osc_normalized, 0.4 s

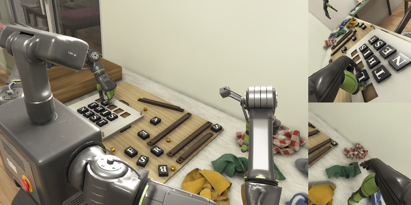R 480 -387 219, 0 0 -100, 100 0 0, 96, tips 15 -12 123, 21 106 124, 4 106 125, -13 107 122, -28 104 102. L 486 333 41, 1 -1 -100, 2 100 -1, 21, tips 16 -22 124, 15 -72 125, 6 -45 62, -10 -43 56, -22 -42 51. Base. Camera -211 -552 724, 66 54 -52, 66 -75 5

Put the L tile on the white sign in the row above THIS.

[0.000, 0.000, 0.000, 0.000, 0.000, 0.000, -1.00, 0.000, 0.000, 0.000, 0.000, 0.000, 0.000, 0.000, 0.000, 0.000, 0.000, 0.000, 0.000, 0.000, 0.000, 0.000, -0.009, -0.027, 0.125, 0.000, 0.003, -0.014, 0.52, 0.000, 0.010, 0.000, 0.000, 0.000, 0.000, 0.000, 0.002, 0.026, 0.001, 0.008, 0.014, 0.004, 0.013, 0.013, 0.000, 0.000, 0.000]
